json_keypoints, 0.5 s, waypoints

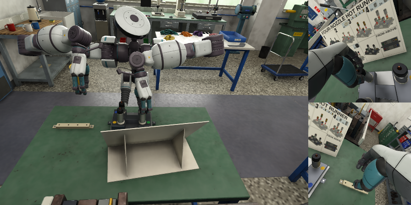R 650 -241 243, 0 0 -100, 100 -9 0, 40, tips 21 28 154, 34 87 155, 9 88 154. L 693 56 146, 0 1 -100, -90 -43 0, 22, tips 22 -36 153, 34 -79 154, 8 -79 154. Base. Camera 1422 32 717, -81 9 -58, 7 100 6
{"right": {"points": [649.4, -241.3, 362.9, 620.1, -238.6, 242.8, 679.5, -243.9, 243.0], "thumb": [21.3, 27.9, 153.7], "index": [33.8, 87.4, 154.9], "middle": [9.3, 88.4, 154.1]}, "left": {"points": [693.9, 54.8, 266.1, 674.4, 47.5, 146.0, 712.4, 65.4, 146.1], "thumb": [21.8, -36.4, 152.6], "index": [33.9, -79.1, 154.0], "middle": [8.2, -78.7, 153.8]}, "base": [0.0, 0.0, 0.000]}

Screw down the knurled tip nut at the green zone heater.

{"right": {"points": [649.3, -241.7, 363.4, 620.2, -239.1, 243.3, 679.2, -244.4, 243.5], "thumb": [21.4, 27.9, 153.8], "index": [33.8, 87.3, 155.0], "middle": [9.2, 88.4, 154.2]}, "left": {"points": [694.3, 57.2, 265.2, 681.9, 63.7, 145.3, 705.8, 50.7, 145.2], "thumb": [23.9, -58.4, 145.6], "index": [32.1, -67.9, 150.5], "middle": [8.4, -67.2, 150.0]}, "base": [-0.1, 0.1, 0.000]}
